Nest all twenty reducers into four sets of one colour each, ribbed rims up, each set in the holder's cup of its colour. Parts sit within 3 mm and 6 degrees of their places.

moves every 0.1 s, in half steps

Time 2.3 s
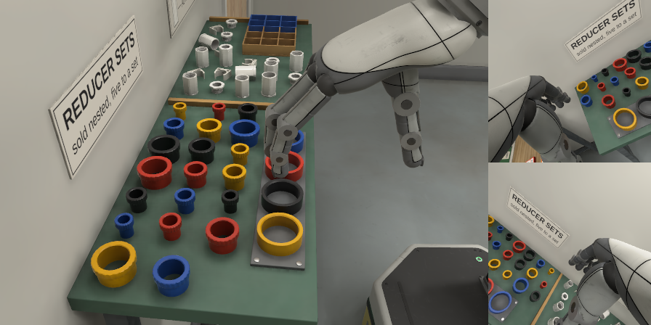C537 R519536436500600500400500501104t509490633i525612635m507613635r489613631e555502521 L522559336500600500600500499104t509510633i525388635m506387635r489387631e602558286

R502498502 L502498502
Li499500500m500502500
Li497500500m499521498r499511501
Li494500500m499547484r499545493
Li493500500m500557458r500563468
Lm501540455r501552444
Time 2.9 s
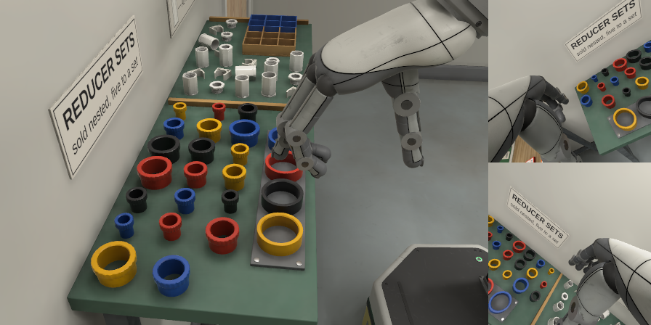C537 R519536436500600500400500501104t509490633i525612635m507613635r489613631e555502521 L522559336500600500600500499082t509510633i519388634m505437616r487435621e602558286

Lm501516469r502522451
hold
Lm500501493r500499492
Lt500498501i499501500m500500495r500500498
R504498516 L493506505498504500500t501494501i500504501
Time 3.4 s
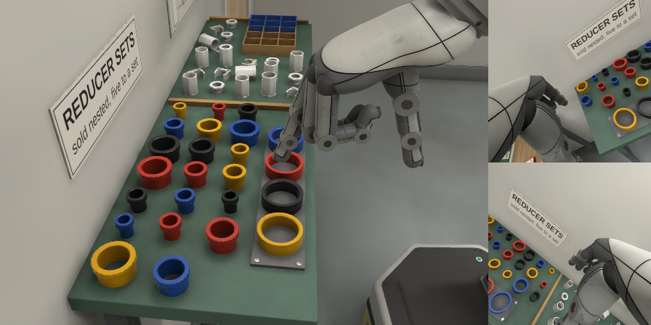C537 R519536436500600500400500501104t509490633i525612635m507613635r489613631e555502521 L522559336500600500600500499072t509510633i516390635m506453581r489456572e602558286

R506498535 L479518507496510502500t502491500i500506500
R506500548 L455532512494518503500t502490500i500507499
R506500550 L431544514493528505500t501494499i500507499
R506498535 L417552514491532505500t501495499i500507499
R504498516 L413560515489534505500t501493500i500505500
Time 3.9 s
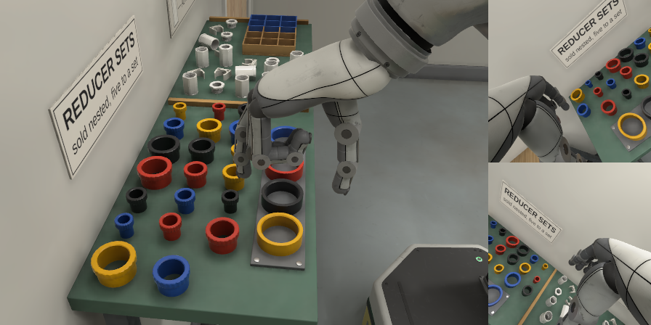C537 R520536446500600500400500501104t509490633i525612635m507613635r489613631e559504531 L508568338498600495598501479053t511497634i517403635m506453580r489457571e595564290

L413564515489534507500t501495500i500506500
L413566515489536507500t501495500i500505500
L413566517489536507500t500497500
L413564517489534507500t500488500i500511500m500500498r500500498
L413558517489534509500t500498500i499500500m501500500r501500500
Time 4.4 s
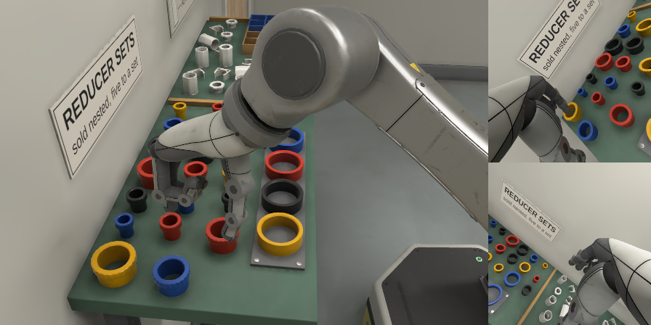C537 R520536446500600500400500501104t509490633i525612635m507613635r489613631e559503531 L483586341490599487586502449039t512488634i517412635m506453580r489457571e582572300

L413554515489536509500i500497500
L415550514491536507500i500495500m500500501r500500501
L415542514491534507500
L431532512491528507500
L453524510493518505500
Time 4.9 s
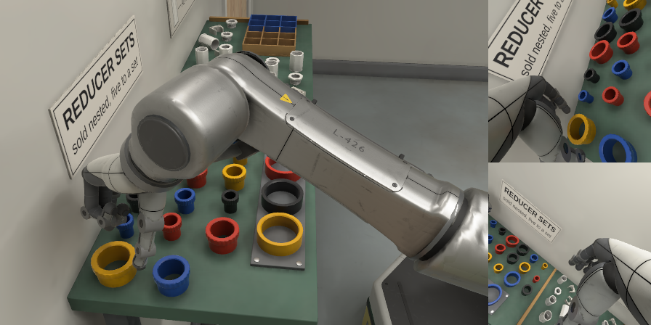C537 R520536446500600500400500501104t509490633i525612635m507613635r489613631e559503530 L462598345482597484568501427041t512489634i516410635m507453580r489457571e567573314

L477514507497510504500
L492502503
hold
hold
hold
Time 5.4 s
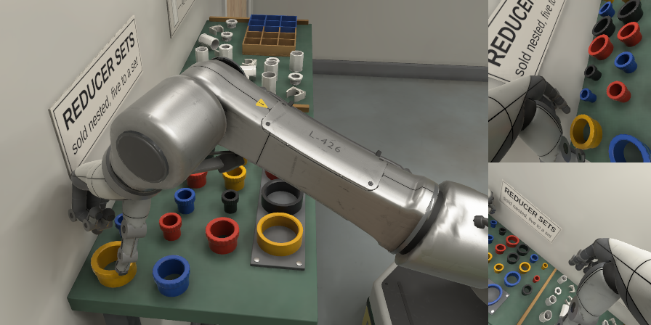C537 R520536446500600500400500501104t509490633i525612635m507613635r489613631e559503531 L457601345478596483563500422041t512489634i516410635m507453580r489457571e565573317

hold
R502498504
R505496505 L504494503
hold
R504498503 L504496503
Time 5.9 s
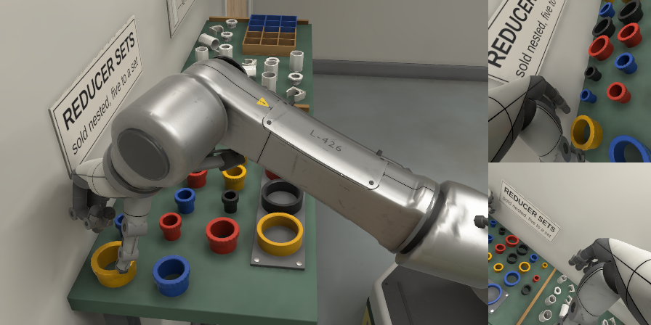C537 R520536447500600500400500501104t509490633i525612635m507613635r489613631e559503531 L457601346478596483563500422041t512489634i516410635m507453580r489457571e565573317

hold
hold
L502512500
L502524500t500498500i500502500
L502526502t500496500i500504500m500500499
L500518502t500499500i500501500m500499500
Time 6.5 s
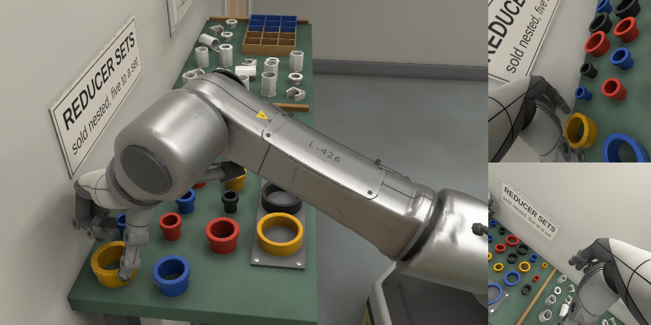C537 R520536447500600500400500501104t509490633i525612635m507613635r489613631e559503531 L457605346478596483563500422039t512487634i516412635m507453580r489457571e565575317

L502508502t500497500i500503500m500499500
L502502502i500505500m500500501
hold
Lt500498500i500501500
Lt500496500i501505500m500500499
Lt500486499i501515498m500500496r500500497
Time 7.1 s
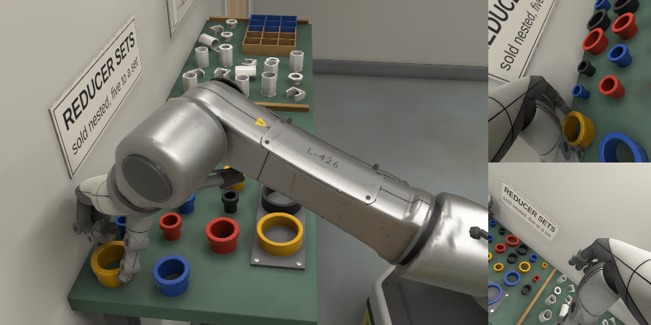C537 R520536447500600500400500501104t509490633i525612635m507613635r489613631e559503531 L457607346478596483563500422035t513485634i516415635m507453581r489457571e566576317

Lt501477496i502525495
Lt501475495i502524494m500500497r500500497
L504494502t502473495i503526494m500500497r500500497
L504476503t502473495m500500497r500500497
L508456503t502473495m500500497r500500497
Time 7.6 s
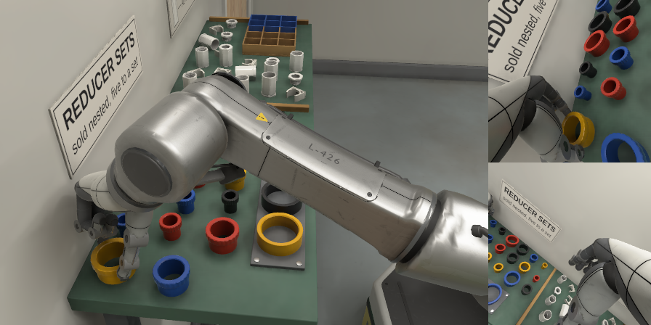C537 R520536447500600500400500501104t509490633i525612635m507613635r489613631e559503531 L457604346478596483563500422032t513484634i516418635m507453574r489456566e565575317

L527444509t502473494m500500497r500499497
L550442516t502473494m500500497r500499497
L577454521t502473494m500500497r500499497
L596468525t502474495m500500497
L602484528t502474495i503527494m500499497r500499498
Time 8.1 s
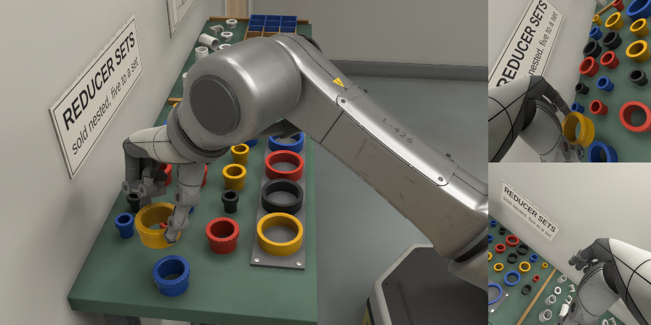C537 R520536447500600500400500501104t509490633i525612635m507613635r489613631e559503531 L472593349477596482563501422032t513483634i516417635m507453570r489455562e574574307

L604496528t502474495
L604506528t502474495r500498499
L602514528t502474495
L602518528t502474495
L596518527t502474495
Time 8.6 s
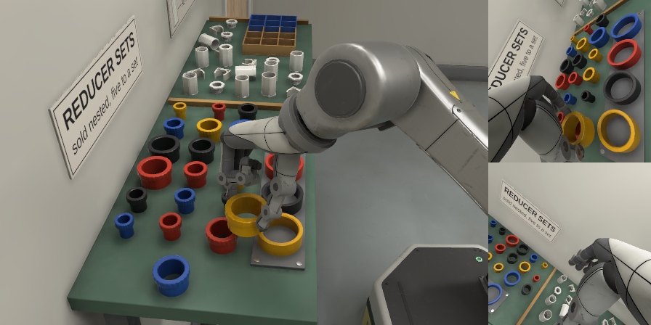C537 R520536447500600500400500501104t509490633i525612635m507613635r489613631e559503531 L499595356477596482563501422033t513483634i516418635m507452568r489453560e591578296

L575516521t502474495
L550514516t502474495
L525508509t502474495
Lt502474495
Lt502474495
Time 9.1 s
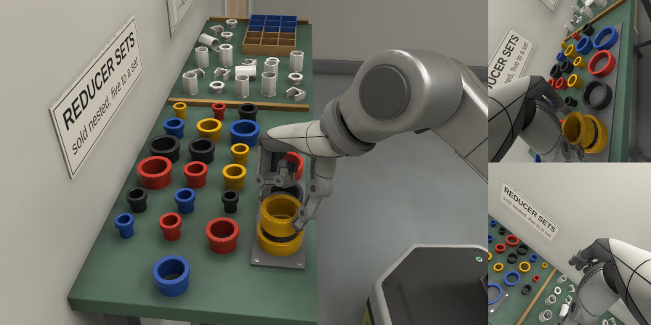C537 R520536447500600500400500501104t509490633i525612635m507613635r489613631e559503531 L511598359478596483563500422033t513483634i516418635m507452568r489453560e598579293

Lt502474495
L502498502t502474495
L500502502500492500500t501474495
L500508502500484500500t501474495
L500512504498474500500t501474495
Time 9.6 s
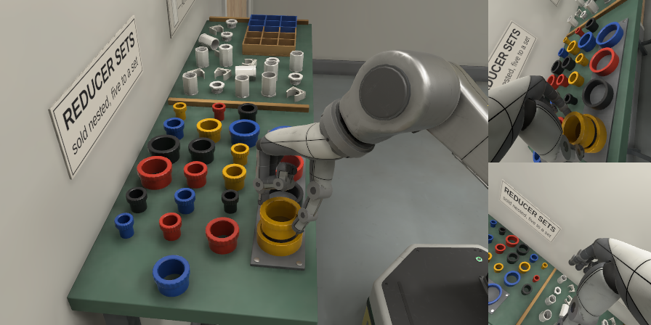C537 R520536447500600500400500501104t509490633i525612635m507613635r489613631e559503531 L510600359480596481569500428033t513483634i516418635m507452568r489453560e597580294

L500516504498468500500t501474495
L500518504500470500500t501474495
L502520502500478502500t501480497i502520496
L502514502t500493499i500507499
L502506502498496500500t500501500i500499500
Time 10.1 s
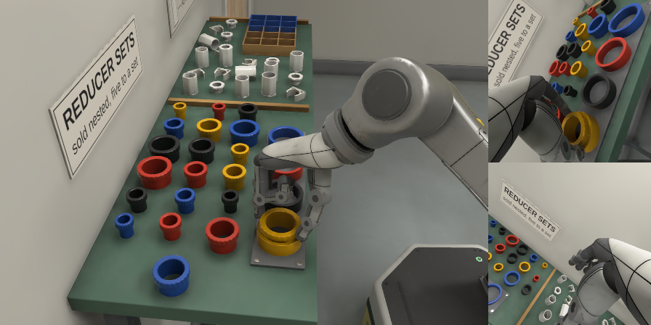C537 R520536447500600500400500501104t509490633i525612635m507613635r489613631e559503531 L510604359483596477582501442033t513484634i516417635m507452568r489453560e596586296

L502502502
L502500502500500500500i500499500
Lt500501500
Lt499502500i500498500
Lt499505500i500494500m500501504r500501503
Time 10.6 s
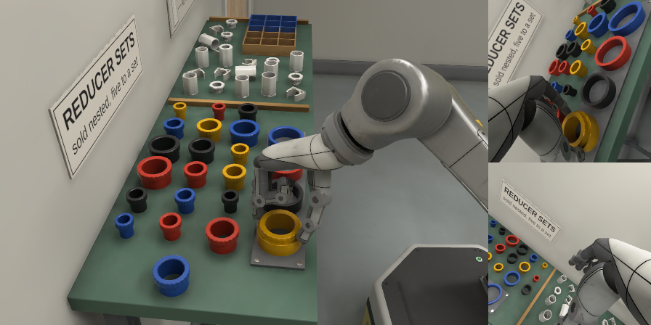C537 R520536447500600500400500501104t509490633i525612635m507613635r489613631e559503531 L510605359484596477582500443038t512487634i516414635m507452568r489453560e596586297

Lt499503500m500501507r500503506
Lt500501500i500497500m500502508r500503507
L502494502i500499500m500500507r500502507
L502484502m500500505
L500474504r500500503
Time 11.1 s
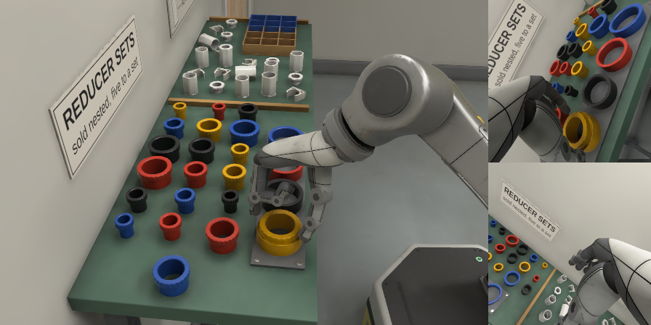C537 R520536447500600500400500501104t509490633i525612635m507613635r489613631e559503531 L510603359484596477582500443042t512489634i516409635m507453579r489457570e596586296

L491470509
L478472519500504500500
L456482534500506500500
L435488548500508500500
L424494556500508500500
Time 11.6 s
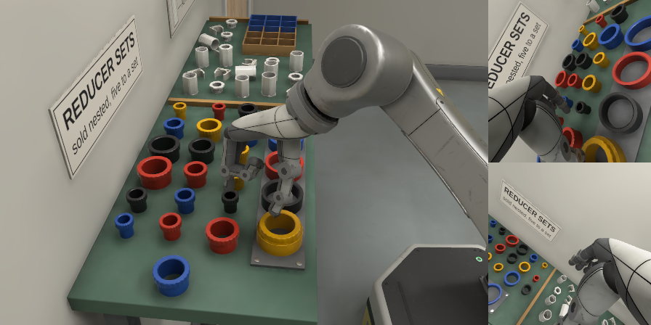C537 R520536447500600500400500501104t509490633i525612635m507613635r489613631e559503531 L499598367484596478579500439041t512489634i516409635m507453580r489456571e585583303

L422496558500510500500m500500501
L422500558500510502500
L422502558500510502500
L422504558500510502500
L420506558500510502500
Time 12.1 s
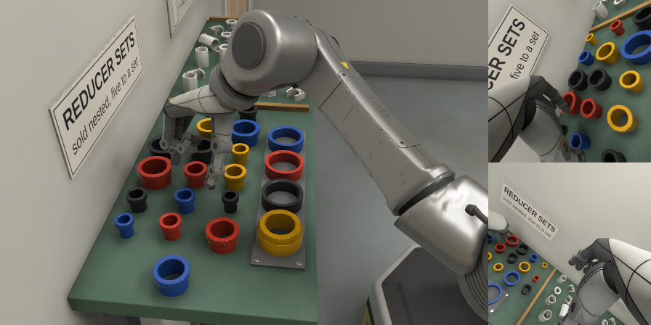C537 R520536447500600500400500501104t509490633i525612635m507613635r489613631e559503531 L479599381483596479574499433041t512489634i516409635m507453580r489456571e566582319

L422506556500510502500
L428506553500508502500
L447506541500506504500
L467504524500504504500
L487502510
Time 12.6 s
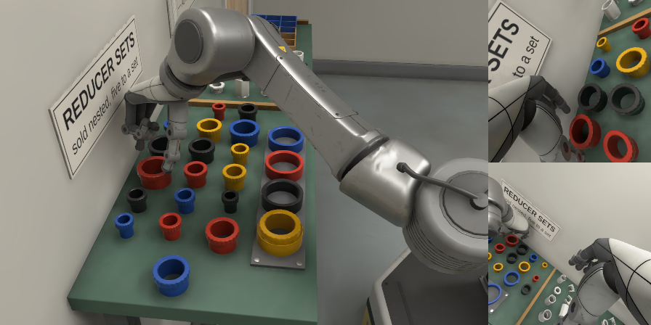C537 R520536447500600500400500501104t509490633i525612635m507613635r489613631e559503531 L462601393481596480570499428041t512489634i516409635m507453581r489456571e556579334

hold
hold
L502498500
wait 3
L502498500
hold
hold
L502500500
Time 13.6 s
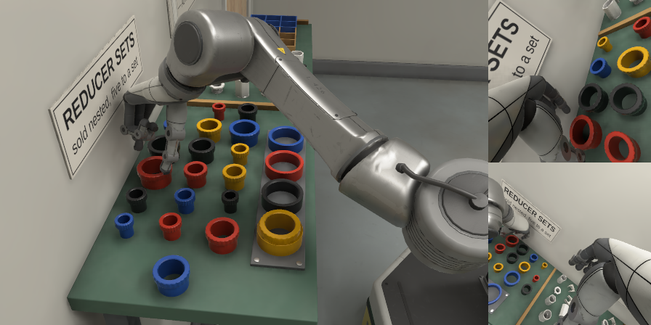C537 R520536447500600500400500501104t509490633i525612635m507613635r489613631e559503531 L462601393480596481570500428041t512489634i516409635m507453581r489456571e555579334

L504510500
L504522500t500501500i500501500
L504524500t499502500i501500500
L502516500t500496500i501506500m500500499
L502508502t500501500i500501500
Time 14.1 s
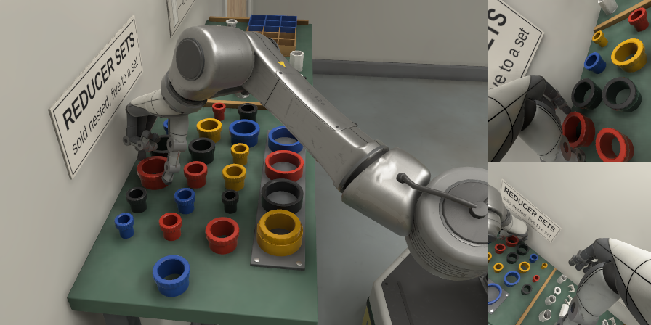C537 R520536447500600500400500501104t509490633i525612635m507613635r489613631e559503531 L462607392480596481570500428039t512488634i517413636m507453580r489456571e557582334

L502504502t500498500i499503500
Lt500499500i499505500
Li500505500m500500501
Lt500498500i500505500
Lt500498500i500505500
Lt500501500i500501500
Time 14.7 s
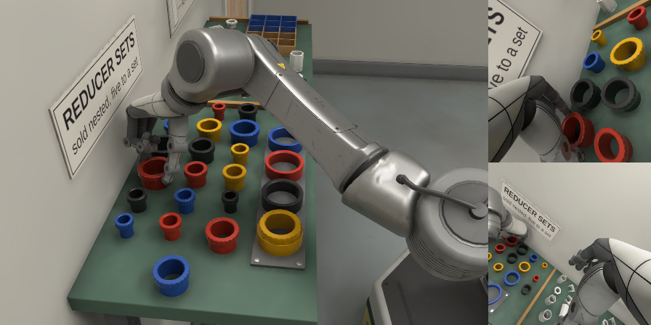C537 R520536447500600500400500501104t509490633i525612635m507613635r489613631e559503531 L462607393480596481570500428036t512487634i516418636m507453580r489456571e557582334

Lt500491499i501510498m500500498r500500499
L502494500t501480498i502519496m500500496r500500497
L502476500t502474496i503525494
L504456502t502474496m500500497r500500497
L514444502t502472495i503526494m500500497r500500497
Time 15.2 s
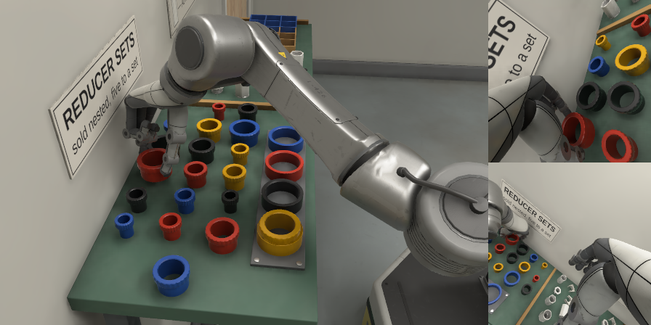C537 R520536447500600500400500501104t509490633i525612635m507613635r489613631e559503531 L462601393480596481570500428033t513486634i516420635m507453576r489456567e556580334

L531444504t502473495m500500497r500500497
L559456505t502473495i503526493m500500497r500500497
L588470507t502473495m500500497r500499497
L604486508t502473495m500500497r500499497
L610496511t502473495m500500497
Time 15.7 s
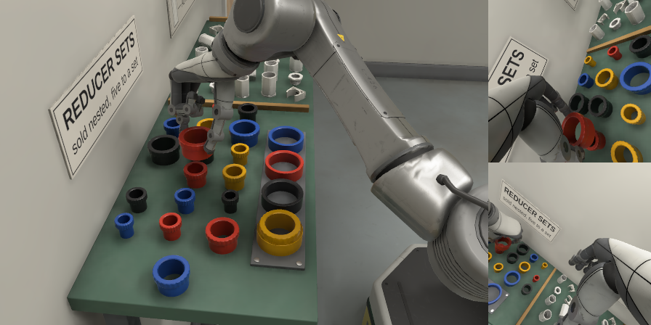C537 R520536447500600500400500501104t509490633i525612635m507613635r489613631e559503531 L479593394479596481570500428033t513486634i516420635m507453571r489456563e561580326

L610504511t502473495m500499497r500499498
L608512511t502473495
L608516511t502473495m500499498r500499499
L602518510t502473495m500499499r500499499
L580516508t502473495
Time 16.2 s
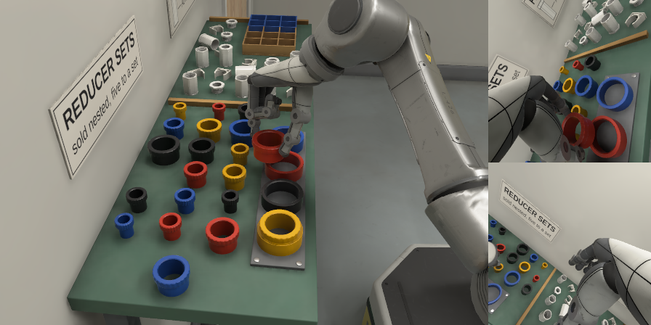C537 R520536447500600500400500501104t509490633i525612635m507613635r489613631e559503531 L510597396479596481569501428034t513486634i516420635m507452568r489454560e571587318

L553514506t502473495
L527508503t502473495
Lt502473495
L502498502t502473495
Lt501473495
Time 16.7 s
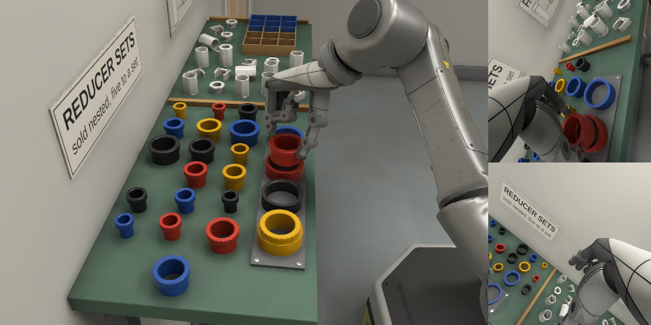C537 R520536447500600500400500501104t509490633i525612635m507613635r489613631e559503531 L514598397480596481570500428034t513486634i516420635m507451568r489454560e573589316

L502500502500502500500t501473495
L500504502500508500500t501473495
L500510502500516500500t501473495
L502514500500526500500t501473495
L504516500500532500500t501473495
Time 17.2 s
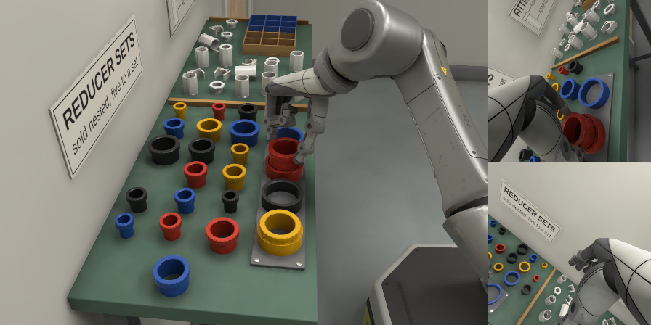C537 R520536447500600500400500501104t509490633i525612635m507613635r489613631e559503531 L514600397478596483561500421034t513486634i516420635m507451568r489454560e575589314

L504518500500528500500t501473495
L504520500500520500500t501480497i502520496
L504516500500512500500t500493499i501507499
L502506500t500501500i501500500
Li501500500
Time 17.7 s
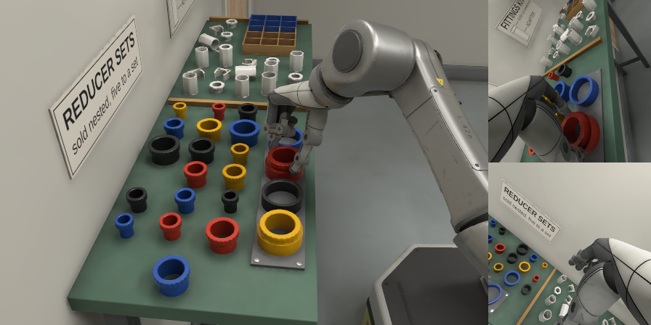C537 R520536447500600500400500501104t509490633i525612635m507613635r489613631e559503531 L514605397476596487547500412036t512487634i517418636m507451568r489454560e578590312

L502500502t500501500i500500499
Li499500500
L502498502t500503500i500498500
Lt499505500i500492500m500501504r500501503
Lt499504500i500491500m500501506r500502506
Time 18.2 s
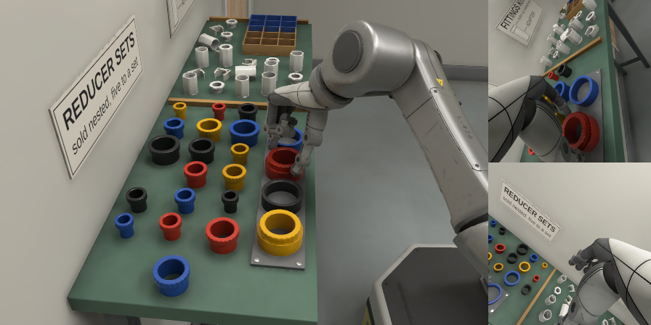C537 R520536447500600500400500501104t509490633i525612635m507613635r489613631e559503531 L514605397476596487547500412043t512491634i516412635m507452570r489455562e578590312

Lt500501500i500495500m500500506r500503507
L502494502t500498500m500500507r500501506
L502476502t500497500m500500506r500500505
L498458504m500501505
L488462520503494496500r500500502
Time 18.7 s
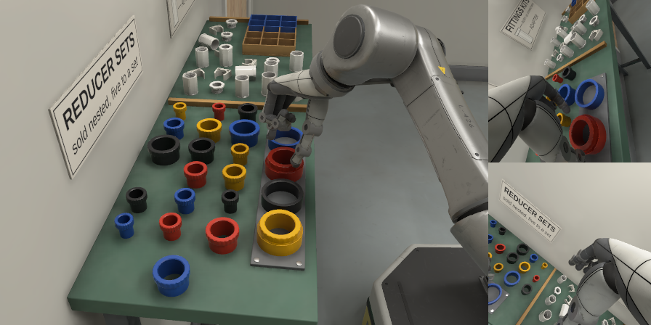C537 R520536447500600500400500501104t509490633i525612635m507613635r489613631e559503531 L514599397476596487548500412042t512489634i516409635m507453580r489456571e576587312

L474474537509488489500
L460490555512482484500
L450500567514476482500
L446508573514476480500e448516583
L450512571514476482500
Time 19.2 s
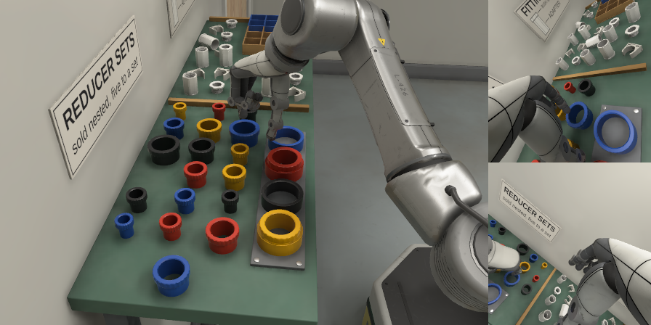C537 R520536447500600500400500501104t509490633i525612635m507613635r489613631e559503531 L502599414495600495563500422042t512489634i516409635m507453580r489456571e563587328

L462512555510482487500
L476510535507488493500
L490506515504494498500
hold
hold
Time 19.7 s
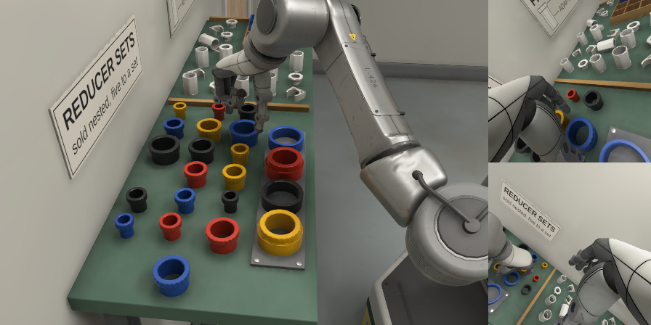C537 R520536447500600500400500501104t509490633i525612635m507613635r489613631e559503531 L498601421501600499569499428042t512489634i516409635m507453580r489456571e559589337

hold
L502512500
L502524500t500501500i500502500
L502524500t500498500
L502518500t500497500i500506500m500500499
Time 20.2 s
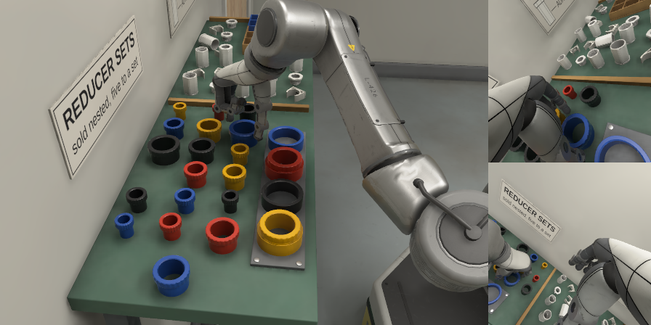C537 R520536447500600500400500501104t509490633i525612635m507613635r489613631e559503531 L498605421500600499569499428041t512489634i516411635m507453580r489456571e560591337

L502510502t500501500i500501500m500499500
L502504502t500499500i500503500
Lt500498500i500505500m500500501
Lt500498500i500505500
Lt500498500i500505500
Lt500498500
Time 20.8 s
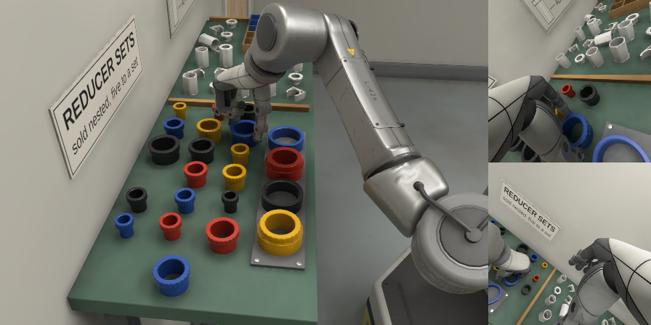C537 R520536447500600500400500501104t509490633i525612635m507613635r489613631e559503531 L498607421500600499569499428036t512487634i516418636m507453581r489456571e561592337

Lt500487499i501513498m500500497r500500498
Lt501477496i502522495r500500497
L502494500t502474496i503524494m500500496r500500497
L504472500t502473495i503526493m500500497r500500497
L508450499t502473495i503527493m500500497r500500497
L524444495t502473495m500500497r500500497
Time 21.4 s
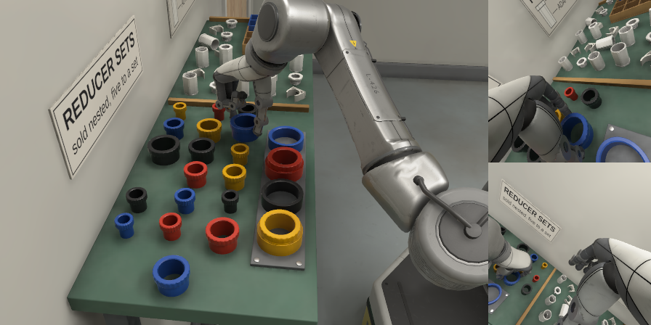C537 R520536447500600500400500501104t509490633i525612635m507613635r489613631e559503531 L498602421500600499569499428033t513485634i516419635m507453575r489456566e559590337

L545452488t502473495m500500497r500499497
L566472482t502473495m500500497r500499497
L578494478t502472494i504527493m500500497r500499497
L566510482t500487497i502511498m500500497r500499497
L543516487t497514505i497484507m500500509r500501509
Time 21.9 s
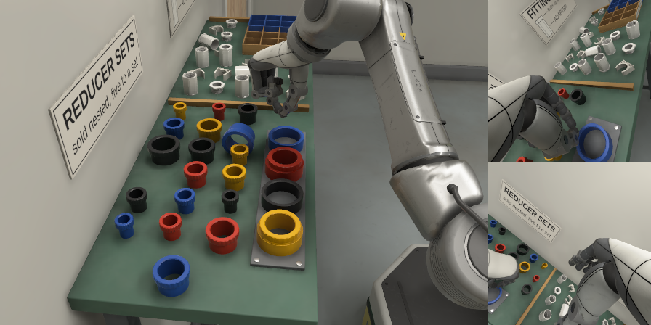C537 R520536447500600500400500501104t509490633i525612635m507613635r489613631e559503531 L514596416499600500569500428000t517459629i520446629m507453570r489455561e564590329

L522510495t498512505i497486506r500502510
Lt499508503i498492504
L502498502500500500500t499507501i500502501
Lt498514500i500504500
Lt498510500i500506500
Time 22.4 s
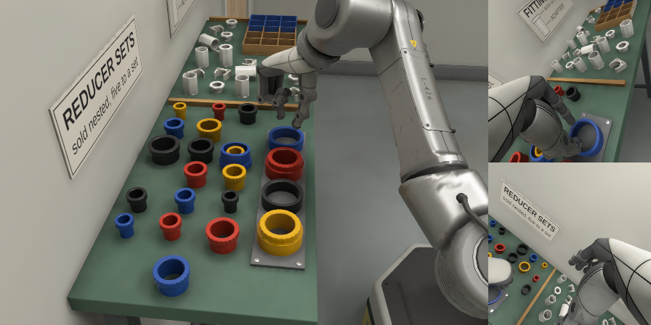C537 R520536447500600500400500501104t509490633i525612635m507613635r489613631e559504531 L516598415500600500569500428015t514476635i517436636m507453580r489457571e565591328

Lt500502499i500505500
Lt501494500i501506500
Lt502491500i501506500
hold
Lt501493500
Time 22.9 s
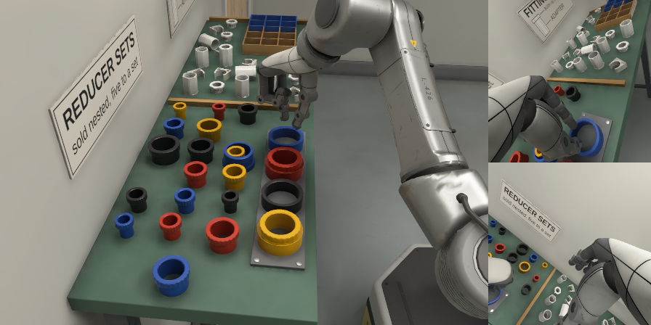C537 R520536447500600500400500501104t509490633i525612635m507613635r489613631e559503531 L516598415500600500569500428009t515473634i518443636m507453580r489457571e565591328

Lt501494500
Lt501494500
Lt501494500
L502498500498500502500i499491500
L498498496497502506500t500502500i498487500
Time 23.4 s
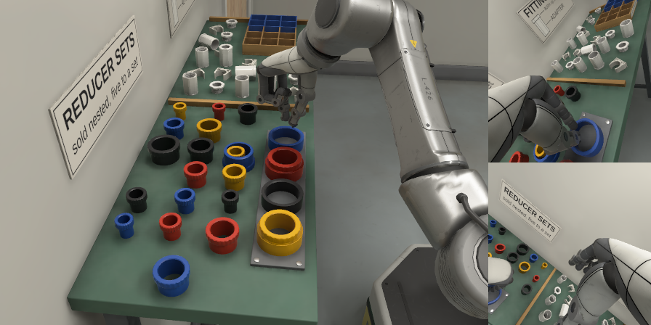C537 R520536447500600500400500501104t509490633i525612635m507613635r489613631e559503531 L516598415499600499569500428000t516463634i518443636m507453580r489457571e565591328

L491498493491506511500t499506500i498486500
L483500490486510518500t499510500i499487500
L476500487483514522500t498510500i499489500
L476500485481514526500t498511500i500489500
L476502485481514526500t498511500i500489500
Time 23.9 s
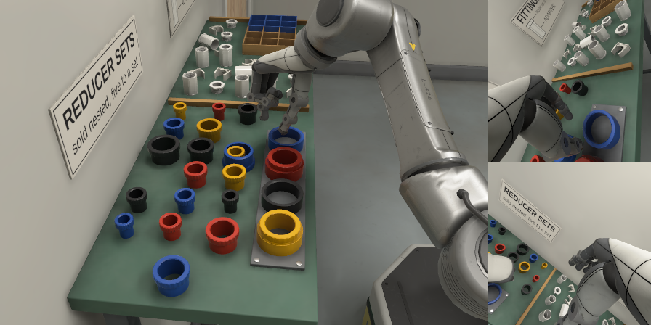C537 R520536447500600500400500501104t509490633i525612635m507613635r489613631e559503531 L510598412482598488562502421022t514476634i516423635m507453580r489457571e565589326

L476504483481514526500t498511500i500489500
L474504483481514526500i500492500
L476508485481514526500
L478512487483514524500
L484514488486510518500
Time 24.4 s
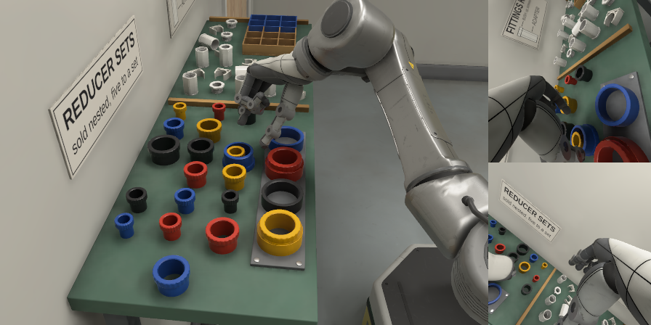C537 R520536447500600500400500501104t509490633i525612635m507613635r489613631e559503531 L502600407457587476550501414039t512487635i516411636m507453580r489457571e567588323

L491512493491506511500
L498506498
hold
hold
L496510497
